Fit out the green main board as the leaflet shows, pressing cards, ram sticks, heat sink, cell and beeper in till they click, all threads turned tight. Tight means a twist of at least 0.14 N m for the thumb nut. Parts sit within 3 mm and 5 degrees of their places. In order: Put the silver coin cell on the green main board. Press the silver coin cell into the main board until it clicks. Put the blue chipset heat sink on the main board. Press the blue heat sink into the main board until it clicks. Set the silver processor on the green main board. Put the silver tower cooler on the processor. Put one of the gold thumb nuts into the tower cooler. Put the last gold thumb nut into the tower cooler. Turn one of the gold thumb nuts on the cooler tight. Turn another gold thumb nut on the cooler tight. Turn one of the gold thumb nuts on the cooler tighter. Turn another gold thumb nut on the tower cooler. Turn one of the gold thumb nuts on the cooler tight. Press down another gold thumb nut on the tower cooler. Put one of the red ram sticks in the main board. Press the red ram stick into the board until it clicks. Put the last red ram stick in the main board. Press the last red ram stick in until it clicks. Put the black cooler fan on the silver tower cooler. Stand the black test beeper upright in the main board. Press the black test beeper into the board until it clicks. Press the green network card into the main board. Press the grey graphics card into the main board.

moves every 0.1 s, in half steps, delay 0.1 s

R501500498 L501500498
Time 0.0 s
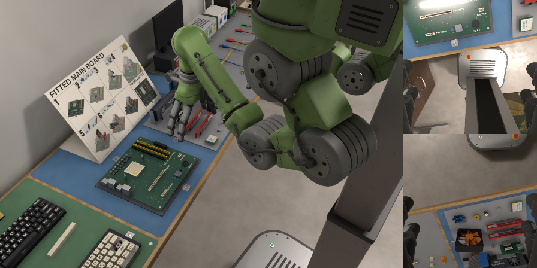C545 R550678494500600500436500423126t518426647i518574647m482574647r482426647e603643445 L489675437500600500564500577126t518574647i518426647m482426647r482574647e531639378

B500497500
B500489500
B501478500
B501467500
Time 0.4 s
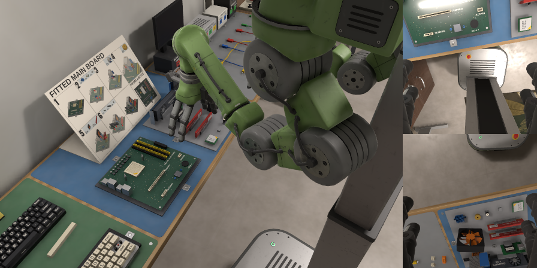C545 R552677496500600501436501423126t518426647i518574647m482574647r482426647e606643448 L491676439501600501564499577126t518574647i518426647m482426647r482574647e534640381

B501457501
B501449501
B502445501
L502498501 B502442500
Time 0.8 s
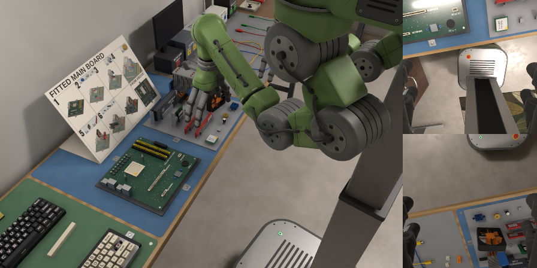C545 R566678513500600500436500423126t518426647i518574647m482574647r482426647e619643465 L505675456500600500564500577126t518574647i518426647m482426647r482574647e547639398

B502441500
B502442501
R499498497 B502445501
B501450501
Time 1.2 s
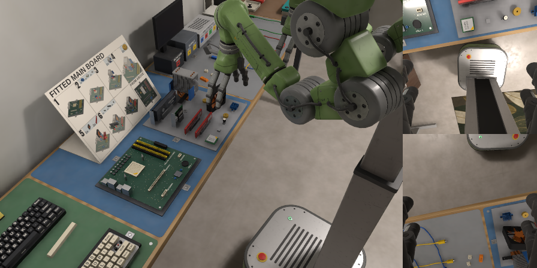C545 R583678535500600500436500423126t518426647i518574647m482574647r482426647e634643485 L522675478500600500564500577126t518574647i518426647m482426647r482574647e562639417

B501458500
B501467500
B500477500
B500488500
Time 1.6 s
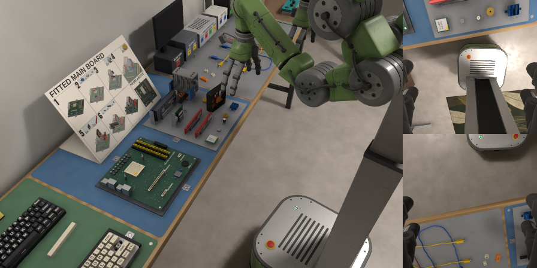C545 R591678546500600500436499423126t518426647i518574647m482574647r482426647e643643496 L530675488500600500564500577126t518574647i518426647m482426647r482574647e572639429

hold
hold
hold
hold
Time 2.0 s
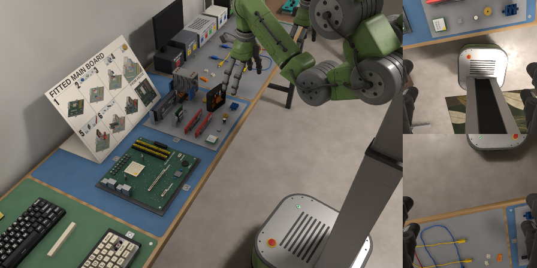C545 R590678545500600500436500423126t518426647i518574647m482574647r482426647e644643497 L529676487500600500564500577126t518574647i518426647m482426647r482574647e572639429

hold
hold
R504506502 L504504502
R501518498e500520500 L501518498e500520500
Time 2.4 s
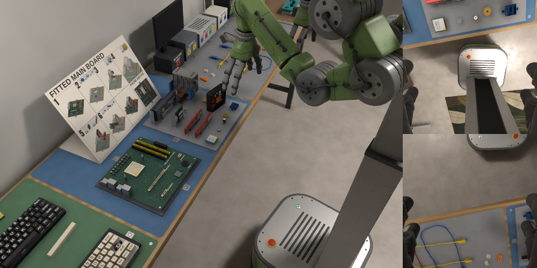C545 R591679546500600500436500423126t518426647i518574647m482574647r482426647e644643497 L530676489500600500564500577126t518574647i518426647m482426647r482574647e572640430

R499534497e500536500 L499536497e500536500
R499546497e500546500 L499548497e500546500
R499550497e500548500 L501550498e500548500
R500546500e500546500 L501546498e500546500
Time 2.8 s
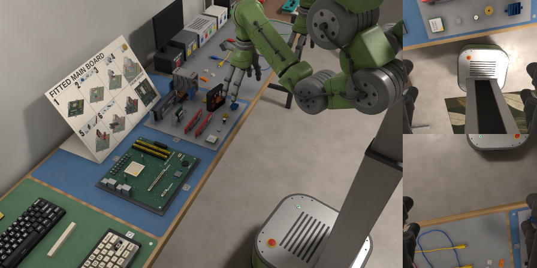C545 R591688545500600500436500423126t518426647i518574647m482574647r482426647e644652497 L530685488500600500564500577126t518574647i518426647m482426647r482574647e572649429

R502532501e500536500 L503534499e497538501
R503516499e497520501 L503516499e497520501
hold
hold
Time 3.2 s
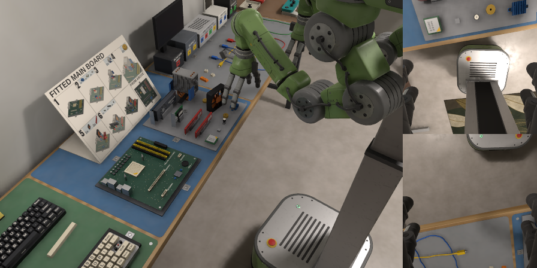C545 R591692545500600500436500423126t518426647i518574647m482574647r482426647e644657497 L530690488500600500564500577126t518574647i518426647m482426647r482574647e572654430

hold
Lt500503499i500497499m500497499r500503499
Lt500512493i500488494m500488494r500512494
Lt500521486i500479487m500479487r500521487
Lt500523483i500476484m500476484r500524484
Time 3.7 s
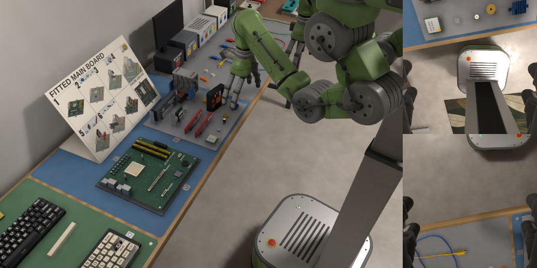C545 R591692545500600500436500423126t518426647i518574647m482574647r482426647e644657497 L530690488500600500564500577126t518585640i518416642m482416642r482584642e572654430

Lt500517487i500482487m500482487r500518487
Lt500508493
Lt500502497
hold
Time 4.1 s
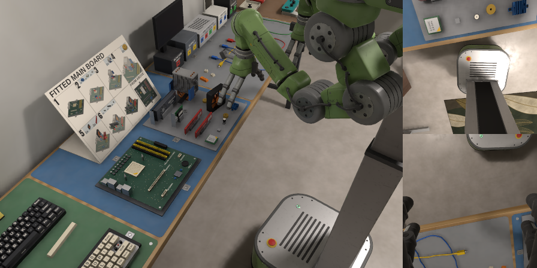C545 R591692545500600500436500423126t518426647i518574647m482574647r482426647e644657497 L530690488500600500564500577126t518601627i518399629m482399629r482601629e572654430

R500498500 Li500499499m500499499r500501499
R496498505500498500500 L501500498500494500500
R489500513500496500500 L499502497500486500500
R479500525500490500500 L492508498500472500500
